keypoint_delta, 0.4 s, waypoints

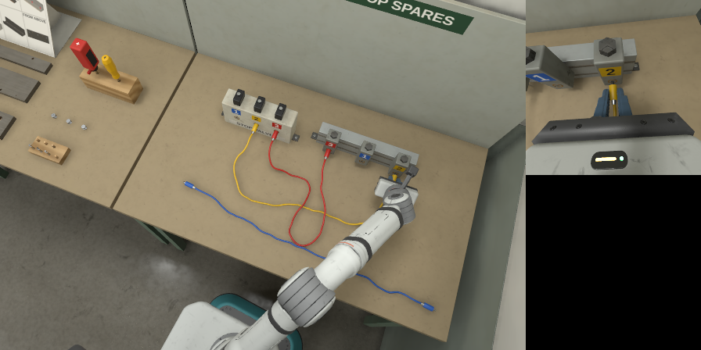R 401 1181 429, 23 75 62, 93 1 -36, 13. Camera 1250, 0 93 36, 100 0 0

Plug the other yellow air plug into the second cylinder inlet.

R507501517514498497490498507
